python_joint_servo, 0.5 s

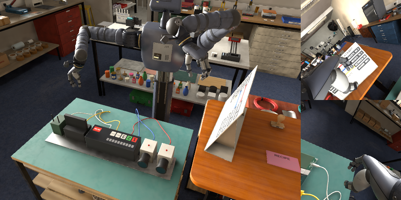R joints 94 98 -100 122 67 -97 133, 350 -506 228, 15 21 -96, -28 -93 -25, 36, tips 15 21 125, 24 72 125, 6 72 125, -10 40 66, -22 39 60. L joints 140 22 -120 88 -90 108 -73, 557 222 541, 8 20 -98, -45 -87 -21, 44, tips 15 -18 125, 24 -76 125, 6 -76 126, -10 -40 66, -21 -39 60. Torso joints 793. Base. Camera 1345 185 979, -78 -16 -60, -23 97 4
right.servo_j([1.648, 1.708, -1.750, 2.127, 1.164, -1.697, 2.320])
right.gripper.move(0.036)
right.move_thumb(0.015, 0.021, 0.125)
right.move_index(0.024, 0.072, 0.125)
right.move_middle(0.006, 0.072, 0.125)
right.move_ring(-0.010, 0.040, 0.066)
right.move_little(-0.022, 0.039, 0.060)
left.servo_j([2.447, 0.392, -2.092, 1.528, -1.578, 1.878, -1.270])
left.gripper.move(0.044)
left.move_thumb(0.015, -0.018, 0.125)
left.move_index(0.024, -0.076, 0.125)
left.move_middle(0.006, -0.076, 0.126)
left.move_ring(-0.010, -0.040, 0.066)
left.move_little(-0.021, -0.039, 0.060)
torso.move(0.793)
base.move(0.000, 0.000, 0.000)

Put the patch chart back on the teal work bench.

right.servo_j([1.647, 1.712, -1.751, 2.125, 1.163, -1.694, 2.316])
right.move_ring(-0.010, 0.041, 0.066)
right.move_little(-0.021, 0.039, 0.060)
left.servo_j([2.447, 0.387, -2.090, 1.526, -1.576, 1.880, -1.267])
left.move_thumb(0.015, -0.017, 0.125)
base.move(0.000, 0.000, 0.194)
